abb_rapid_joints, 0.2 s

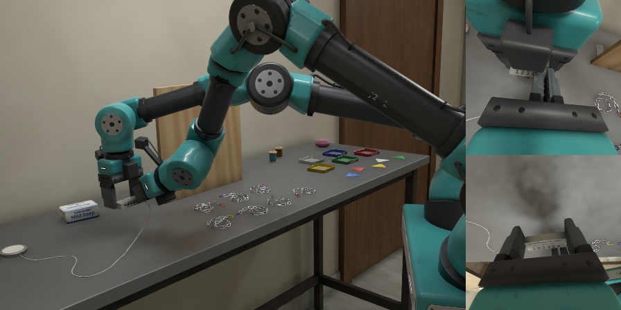R joints -11 74 36 160 -76 39, 807 0 83, -1 0 -100, -39 -92 0, 69. L joints -19 54 98 14 -29 150, 759 -4 97, 81 -34 -47, -39 -92 0, 5. Camera 225 1024 435, 28 -94 -22, -96 -27 -4
T_ROB_R: MoveAbsJ [-10.9,73.5,35.8,159.7,-76.0,39.5], vmax, fine, tool0;
T_ROB_R: g_MoveTo 68.8;
T_ROB_L: MoveAbsJ [-19.2,53.9,98.2,13.8,-28.6,150.0], vmax, fine, tool0;
T_ROB_L: g_MoveTo 4.8;

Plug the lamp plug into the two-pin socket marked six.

T_ROB_R: MoveAbsJ [-10.8,73.6,35.6,159.7,-76.0,39.3], vmax, fine, tool0;
T_ROB_R: g_MoveTo 55.0;
T_ROB_L: g_MoveTo 21.8;
